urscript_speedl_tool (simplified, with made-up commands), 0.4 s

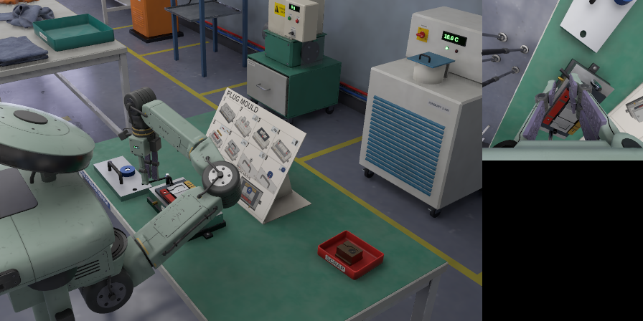R -279 863 1391, 0 100 0, 40 0 91, 24. Base. Camera 984, 0 50 86, 100 0 0

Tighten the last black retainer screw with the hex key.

speedl(in_tool([-0.027, 0.045, 0.003, -0.06, -0.09, -1.07]), a=5)
rq_move(204)
set_base([0.000, 0.000, 0.000])
